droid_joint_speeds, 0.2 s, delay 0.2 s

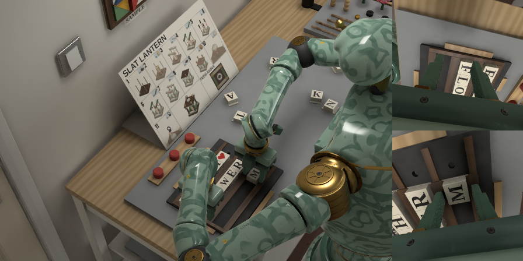R joints 80 2 -98 100 101 -101 -139, 342 68 52, 0 3 -100, -100 0 0, 44. L joints 80 70 -84 130 110 -103 2, 368 290 122, 0 -1 -100, 100 -1 0, 44. Torso joints 317. Base. Camera -166 949 1457, 41 -50 -76, -81 -58 -5

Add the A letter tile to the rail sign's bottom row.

[0.12, 0.00, 0.05, 0.06, 0.15, -0.06, 0.06, 0.60, 0.00, 0.00, 0.00, 0.00, 0.00, 0.00, -0.01, 0.60, 0.000, 0.000, 0.000, 0.00]
